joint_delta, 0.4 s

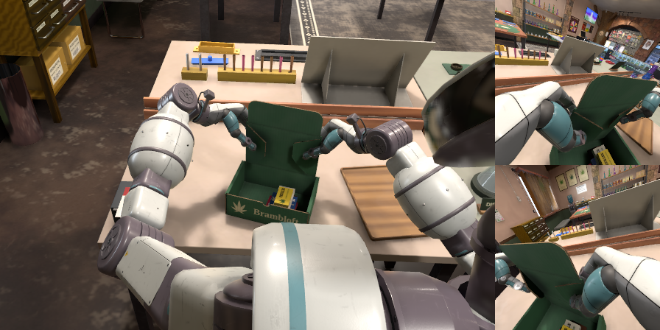R joints 55 16 -33 97 35 -61 61, 803 74 954, 5 73 -68, 99 -11 -4, 2, tips 21 37 153, 30 60 154, 6 59 152. L joints 66 32 -23 67 89 -76 0, 837 229 954, -32 -67 -67, -92 38 5, 18, tips 22 -35 154, 30 -75 155, 6 -71 155. Torso joints 491. Base. Camera -138 244 1686, 76 0 -65, 2 -100 3

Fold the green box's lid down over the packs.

R527526501457616517398498t497520494i499485493m500495497 L458513505582460560593482t502474492i500517494m500508495 B500500500
